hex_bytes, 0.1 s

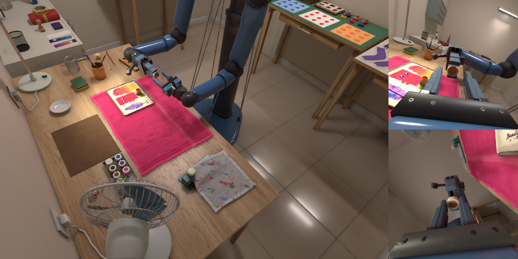R -168 755 1015, 69 0 -72, 15 98 14, 29. L -140 755 983, -68 0 73, 71 -21 67, 50. Base. Camera 1656, 4 76 64, 100 -5 0

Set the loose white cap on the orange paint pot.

800800800800800800BEA7FC8037F4800800800769800800800
